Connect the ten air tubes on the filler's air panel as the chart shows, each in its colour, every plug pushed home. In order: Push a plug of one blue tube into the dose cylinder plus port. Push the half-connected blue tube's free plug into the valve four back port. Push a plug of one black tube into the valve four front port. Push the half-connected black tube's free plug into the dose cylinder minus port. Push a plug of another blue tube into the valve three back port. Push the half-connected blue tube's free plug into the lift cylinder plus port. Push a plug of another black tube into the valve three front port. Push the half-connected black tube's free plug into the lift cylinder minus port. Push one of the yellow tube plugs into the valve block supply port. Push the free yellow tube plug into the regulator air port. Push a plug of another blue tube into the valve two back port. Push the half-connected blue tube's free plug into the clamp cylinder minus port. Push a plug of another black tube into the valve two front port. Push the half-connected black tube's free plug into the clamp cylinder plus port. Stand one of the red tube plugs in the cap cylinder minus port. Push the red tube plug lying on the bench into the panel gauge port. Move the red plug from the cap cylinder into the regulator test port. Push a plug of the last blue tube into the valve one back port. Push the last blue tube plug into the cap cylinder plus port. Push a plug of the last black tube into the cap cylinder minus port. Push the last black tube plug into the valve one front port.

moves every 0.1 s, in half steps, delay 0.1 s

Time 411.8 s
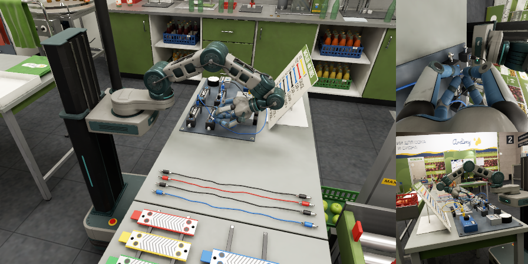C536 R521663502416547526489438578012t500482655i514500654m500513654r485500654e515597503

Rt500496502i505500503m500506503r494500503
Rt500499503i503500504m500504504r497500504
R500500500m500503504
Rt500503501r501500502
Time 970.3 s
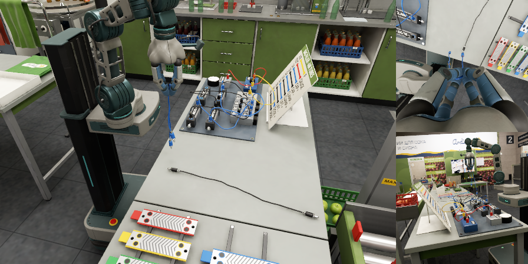C536 R478599439500600500434500425000t500491660i510500660m500510661r490500660e424561479

E546475
E540477
hold
hold
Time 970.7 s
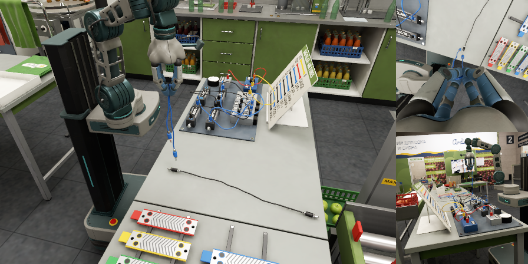C536 R477599439500600500434500425000t500491660i510500660m500510661r490500660e424561479

hold
hold
hold
hold
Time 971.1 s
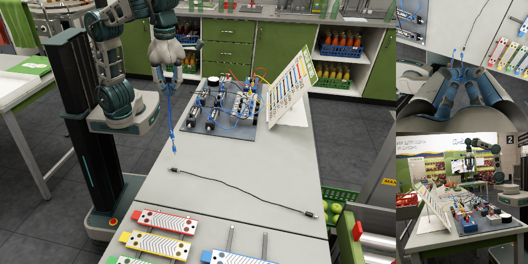C536 R477599439500600500434500425000t500491660i510500660m500510661r490500660e424561479

hold
hold
hold
hold
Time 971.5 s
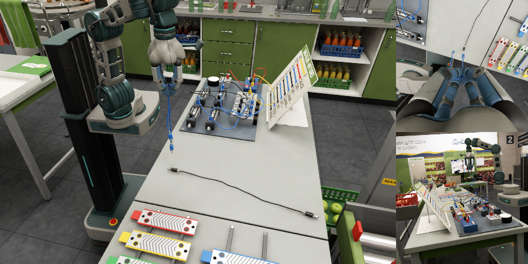C536 R477599439500600500434500425000t500491660i510500660m500510661r490500660e424561479

hold
hold
hold
hold
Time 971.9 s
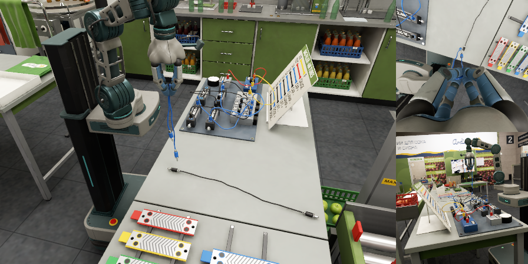C536 R477599439500600500434500425000t500491660i510500660m500510661r490500660e424561479

hold
hold
hold
hold
